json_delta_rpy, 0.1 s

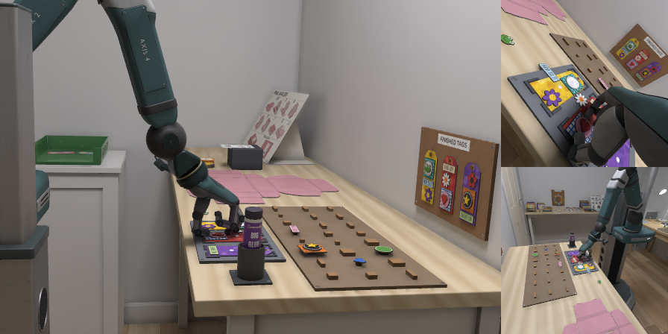R 167 -426 -1, 0 0 -100, 21 -98 0, 19, tips 17 23 106, 17 70 108, 6 44 67. Base. Camera -941 -300 343, 97 -17 -17, -16 -99 4

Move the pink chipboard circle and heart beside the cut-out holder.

{"arm": {"position": {"x": 0.0, "y": 0.0, "z": 2.0}, "grip": 0.16}}
